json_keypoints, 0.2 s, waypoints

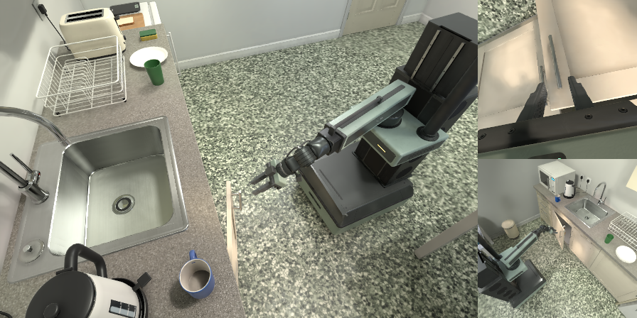R 758 75 541, 69 -20 -69, 29 96 0, 40. Camera 1006 592 1473, -21 -58 -79, -92 38 -4
{"arm": {"points": [675.1, 99.4, 624.2, 749.4, 46.2, 540.8, 766.6, 103.8, 541.0]}}

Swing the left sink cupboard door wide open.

{"arm": {"points": [673.6, 99.9, 597.4, 749.3, 46.3, 515.6, 766.5, 103.8, 515.8]}}
